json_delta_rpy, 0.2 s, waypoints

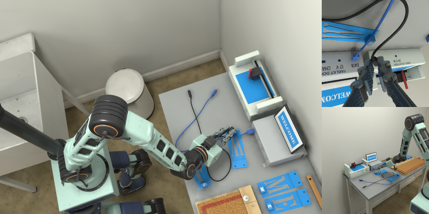R 579 -27 82, 72 40 -57, -49 87 -2, 11. Camera 420 -392 1301, -4 42 -91, 94 -30 -18

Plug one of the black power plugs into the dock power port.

{"arm": {"position": {"x": 16.7, "y": -74.7, "z": -8.9}, "rotation": {"roll": -0.2, "pitch": 0.4, "yaw": -17.2}, "grip": 0.00}}
